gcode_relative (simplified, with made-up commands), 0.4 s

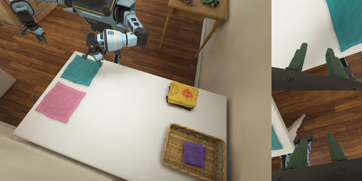R 456 -316 177, 0 -1 -100, 0 -100 1, 40. L 494 205 186, 0 0 -100, -57 -82 0, 39. Base. Camera 1007 645 969, -45 -12 -88, -34 94 5

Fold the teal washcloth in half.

T1 G91 G1 X6.4 Y8.5 Z-4.2 A0.0 B0.0 C3.5 S39.9
T2 G91 G1 X4.9 Y-3.2 Z-5.0 A0.0 B0.0 C-2.0 S39.4
